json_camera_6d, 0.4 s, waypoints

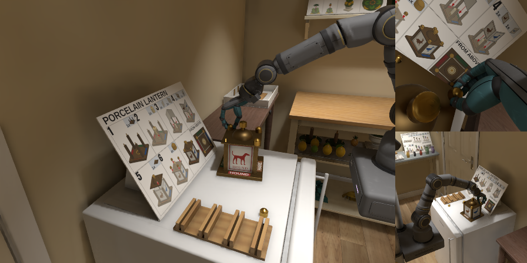R 115 -18 856, 3 92 39, -89 -14 42, 12, tips 10 28 103, 17 53 105, 3 51 103. Base. Camera 459, -3 -92 -40
{"arm": {"position": [0.115, -0.018, 0.856], "rotation": [-0.446, 0.361, -0.819, -0.894, -0.144, 0.424], "gripper": 0.012, "thumb": [0.010, 0.028, 0.103], "index": [0.017, 0.053, 0.105], "middle": [0.003, 0.051, 0.103]}, "base": [0.000, 0.000, 0.000]}

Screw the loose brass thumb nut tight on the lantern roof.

{"arm": {"position": [0.114, -0.020, 0.856], "rotation": [-0.974, 0.117, -0.195, -0.225, -0.383, 0.896], "gripper": 0.000, "thumb": [0.018, 0.050, 0.093], "index": [0.017, 0.034, 0.097], "middle": [0.003, 0.046, 0.101]}, "base": [0.000, 0.000, 0.000]}
